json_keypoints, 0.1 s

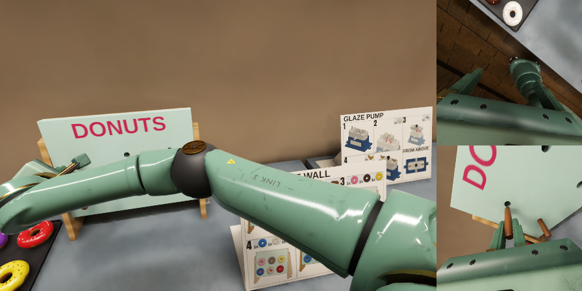R 663 61 261, 88 -15 -45, -45 -57 -69, 15. L 338 310 320, 0 0 -100, 0 -100 0, 110. Base. Head -34 36. Camera 126 -48 628, 67 -45 -59, -56 -83 0
{"right": {"points": [557.4, 79.8, 315.2, 671.0, 71.2, 273.6, 655.2, 51.3, 249.4]}, "left": {"points": [338.8, 310.2, 440.2, 338.4, 245.2, 320.2, 338.2, 375.2, 320.2]}, "base": [0.0, 0.0, 0.000], "head": [-0.590, 0.626]}

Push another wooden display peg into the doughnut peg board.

{"right": {"points": [555.9, 74.2, 315.8, 666.4, 61.1, 269.7, 657.5, 49.7, 255.9]}, "left": {"points": [338.8, 309.9, 440.3, 338.4, 245.0, 320.2, 338.3, 375.0, 320.3]}, "base": [0.2, 0.0, 0.000]}
